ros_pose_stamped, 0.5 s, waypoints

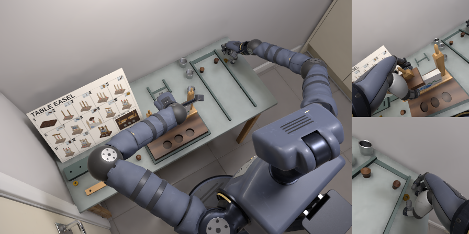R 592 -479 31, 4 17 -98, 98 -21 0, 19, tips 16 23 106, 17 71 107, 6 44 74, -10 40 66, -21 39 59. L 494 -10 256, -3 -13 -99, -98 22 1, 62, tips 14 -8 124, 23 -85 125, 6 -85 125, -10 -40 66, -21 -40 58. Base. Camera 105 339 1405, 28 -27 -92, -67 -74 1
right_pose: {position: {x: 0.5920, y: -0.4787, z: 0.0314}, orientation: {x: -0.775, y: -0.626, z: -0.070, w: 0.053}}
right_gripper: {position: 0.0189}
right_thumb: {thumb_x: 0.0165, thumb_y: 0.0234, thumb_z: 0.1061}
right_index: {index_x: 0.0168, index_y: 0.0707, index_z: 0.1072}
right_middle: {middle_x: 0.0059, middle_y: 0.0439, middle_z: 0.0744}
right_ring: {ring_x: -0.0099, ring_y: 0.0403, ring_z: 0.0656}
right_little: {little_x: -0.0207, little_y: 0.0389, little_z: 0.0595}
left_pose: {position: {x: 0.4941, y: -0.0096, z: 0.2563}, orientation: {x: 0.624, y: -0.779, z: 0.040, w: 0.054}}
left_gripper: {position: 0.0620}
left_thumb: {thumb_x: 0.0144, thumb_y: -0.0080, thumb_z: 0.1243}
left_index: {index_x: 0.0235, index_y: -0.0850, index_z: 0.1253}
left_middle: {middle_x: 0.0062, middle_y: -0.0851, middle_z: 0.1255}
left_ring: {ring_x: -0.0101, ring_y: -0.0402, ring_z: 0.0660}
left_little: {little_x: -0.0215, little_y: -0.0395, little_z: 0.0583}
base: {forward: 0.0000, left: 0.0000, turn_left: 0.000}

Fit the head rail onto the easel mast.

right_gripper: {position: 0.0191}
right_thumb: {thumb_x: 0.0165, thumb_y: 0.0233, thumb_z: 0.1061}
right_index: {index_x: 0.0163, index_y: 0.0708, index_z: 0.1072}
right_middle: {middle_x: 0.0058, middle_y: 0.0439, middle_z: 0.0738}
right_ring: {ring_x: -0.0100, ring_y: 0.0403, ring_z: 0.0654}
right_little: {little_x: -0.0203, little_y: 0.0389, little_z: 0.0597}
left_pose: {position: {x: 0.4997, y: 0.0031, z: 0.3042}, orientation: {x: 0.617, y: -0.784, z: 0.046, w: 0.051}}
left_gripper: {position: 0.0509}
left_thumb: {thumb_x: 0.0155, thumb_y: -0.0145, thumb_z: 0.1243}
left_index: {index_x: 0.0235, index_y: -0.0795, index_z: 0.1253}
left_middle: {middle_x: 0.0062, middle_y: -0.0796, middle_z: 0.1255}
left_ring: {ring_x: -0.0102, ring_y: -0.0403, ring_z: 0.0659}
left_little: {little_x: -0.0211, little_y: -0.0395, little_z: 0.0592}
